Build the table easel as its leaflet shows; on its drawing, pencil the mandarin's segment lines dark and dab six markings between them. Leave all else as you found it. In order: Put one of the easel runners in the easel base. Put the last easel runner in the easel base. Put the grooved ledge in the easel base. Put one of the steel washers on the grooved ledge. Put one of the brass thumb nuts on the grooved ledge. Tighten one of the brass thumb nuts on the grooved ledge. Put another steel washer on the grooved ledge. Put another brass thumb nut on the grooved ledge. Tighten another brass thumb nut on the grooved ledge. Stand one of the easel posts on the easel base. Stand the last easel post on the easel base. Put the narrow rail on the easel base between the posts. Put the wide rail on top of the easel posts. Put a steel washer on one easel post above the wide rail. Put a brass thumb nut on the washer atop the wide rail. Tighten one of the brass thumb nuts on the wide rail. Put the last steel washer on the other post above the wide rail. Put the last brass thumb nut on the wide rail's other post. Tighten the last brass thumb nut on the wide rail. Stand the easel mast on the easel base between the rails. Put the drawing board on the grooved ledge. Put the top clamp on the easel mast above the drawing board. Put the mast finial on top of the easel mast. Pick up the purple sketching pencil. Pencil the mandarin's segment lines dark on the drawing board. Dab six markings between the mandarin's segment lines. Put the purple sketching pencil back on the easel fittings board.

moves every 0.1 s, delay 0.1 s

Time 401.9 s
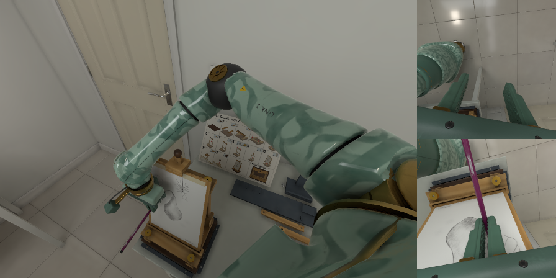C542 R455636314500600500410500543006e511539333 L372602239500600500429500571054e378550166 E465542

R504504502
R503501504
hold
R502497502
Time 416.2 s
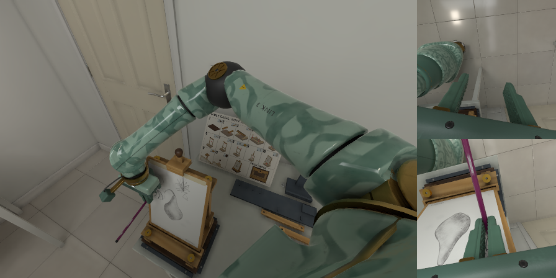C542 R451632320500600500410500543006e511538332 L372602239500600500429500571054e379550167 E465542

R507497498
R505498499
hold
hold
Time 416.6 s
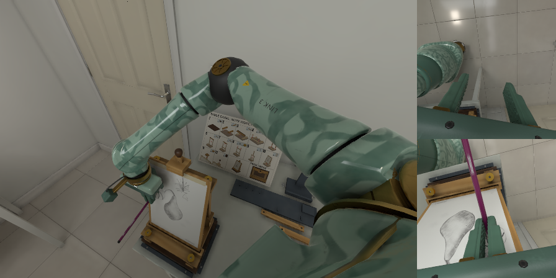C542 R453630320500600500410500543006e512536333 L372602239500600500429500571054e379550167 E465542

R499499497
R497499494
R494506496
R492513502
R494511505
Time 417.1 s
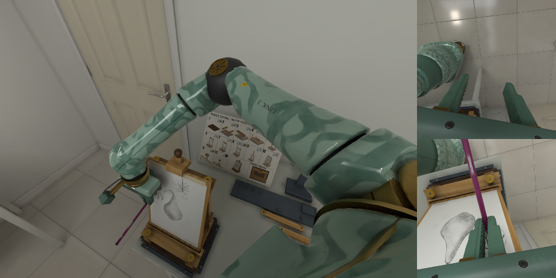C542 R451631318500600500410500543006e510537332 L372602239500600500429500571054e378550166 E465542

R499504505
R502499503
R503497501
R501497498
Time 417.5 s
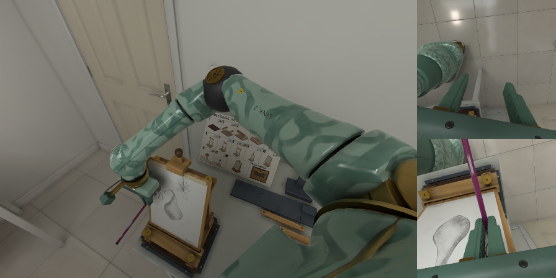C542 R450634320500600500410500543006e510539332 L372602239500600500429500571054e379550167 E465542

R498498496
R495505497
R494511500
R496510503
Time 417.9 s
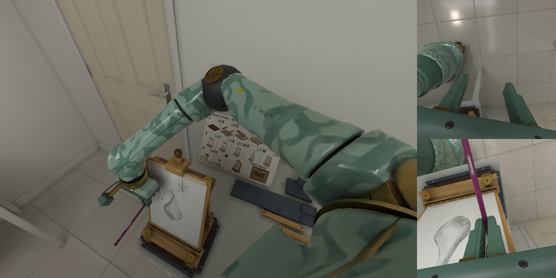C542 R449634319500600500410500543006e508540331 L372602239500600500429500571054e378550166 E465542

R500504504
R502499503
R503497502
R501496498
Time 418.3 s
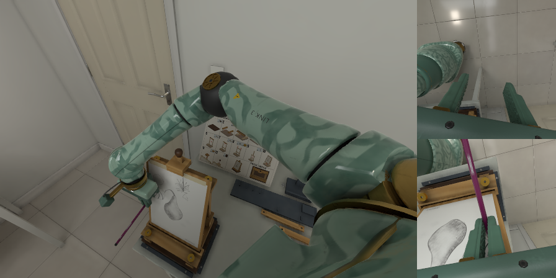C542 R448637320500600500410500543006e508542331 L372602239500600500429500571054e379550167 E465542

R500498495
R503504493
R508509494
R508508498
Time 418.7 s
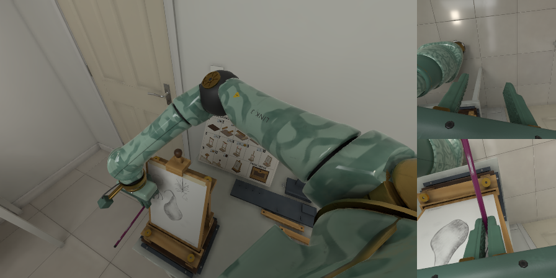C542 R449637318500600500410500543006e508541331 L372602239500600500429500571054e379550166 E465542

R505504502
R503499503
R503498502
R501497499
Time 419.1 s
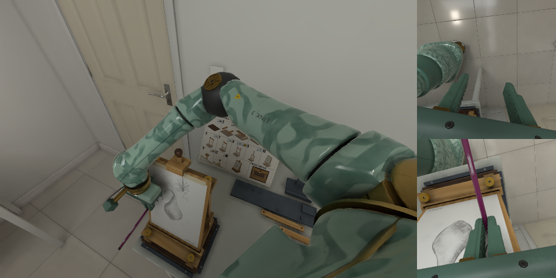C542 R451639318500600500410500543006e509542332 L372602239500600500429500571054e379550167 E465542

R499496496
R501494497
R504492500
R505495503
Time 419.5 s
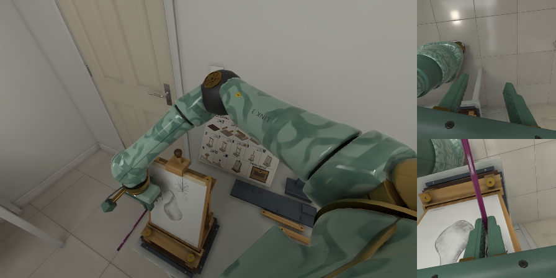C542 R451637317500600500410500543006e509541331 L372602239500600500429500571054e378550166 E465542

R504499505
R503499503
R502498502
R500497498
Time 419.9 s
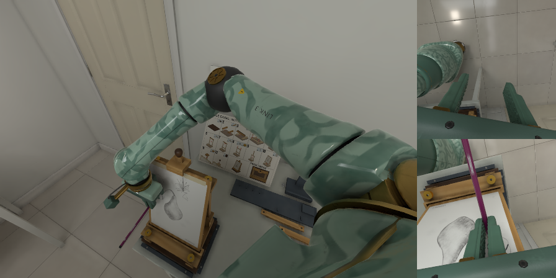C542 R452636318500600500410500543006e511540333 L372602239500600500429500571054e379550167 E465542

R500497495
R505499494
R510501496
R510501499
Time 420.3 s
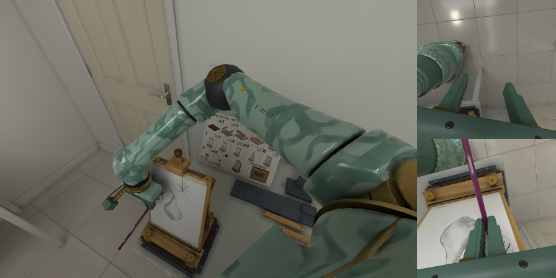C542 R453635317500600500410500543006e510539332 L372602239500600500429500571054e379550166 E465542

R506501503
R503499503
R502498501
R500497498
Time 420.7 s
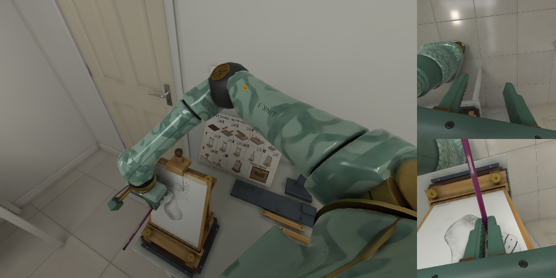C542 R456635317500600500410500543006e512538334 L372602239500600500429500571054e379550167 E465542

R498497496
R497496498
R497496503
R499498506
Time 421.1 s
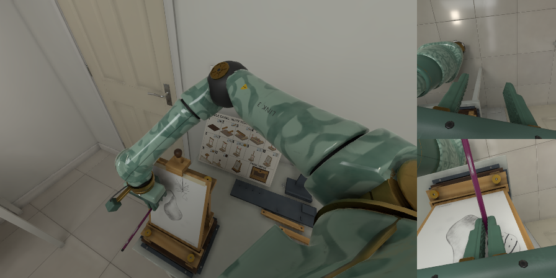C542 R455634316500600500410500543006e512537333 L372602239500600500429500571054e378550166 E465542

R501500506
R502499503
R502498501
R501497498
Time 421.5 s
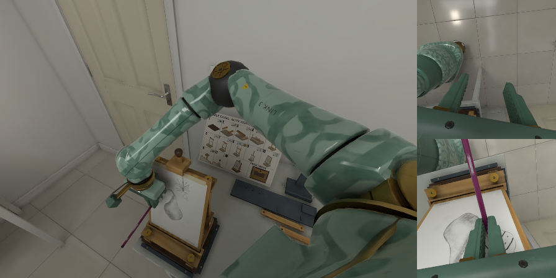C542 R455634318500600500410500543006e512538334 L372602239500600500429500571054e378550167 E465542

R499497495
hold
R499499497
hold
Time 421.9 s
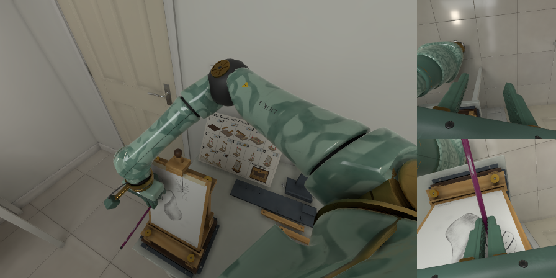C542 R454633316500600500410500543006e512537333 L372602239500600500429500571054e378550166 E465542

hold
R503496494
R507491488
R512487485
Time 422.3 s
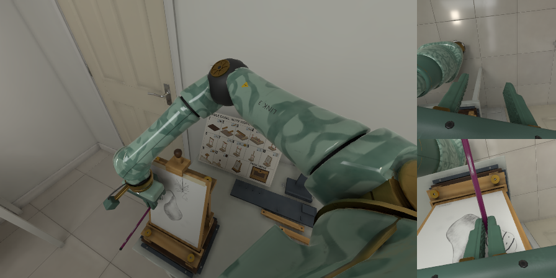C542 R455632315500600500410500543006e512536333 L372602239500600500429500571054e378550166 E465542

R516486485
R518486485
R517487486
R511491491
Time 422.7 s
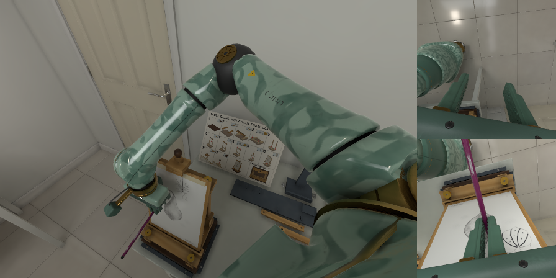C542 R461627309499600500410499543006e514530334 L372602239500600500429500571054e378550166 E465542

R505496495
hold
hold
hold
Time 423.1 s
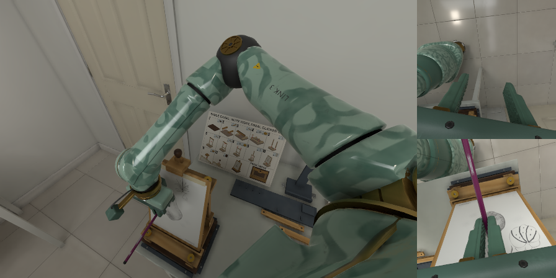C542 R464625306500600500410500543006e516527334 L372602239500600500429500571054e379550166 E465542

R490507506
R480514513
R475517516
R475517517
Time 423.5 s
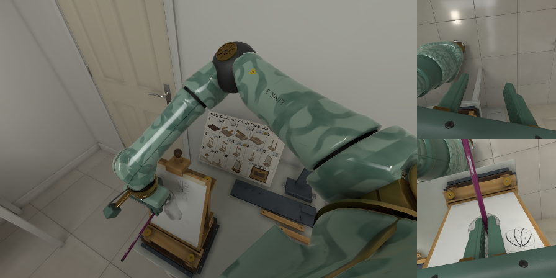C542 R459628309501600500410501543006e513530333 L372602239500600500429500571054e378550167 E465542

R476517516
R478516515
R486512514
R494507512
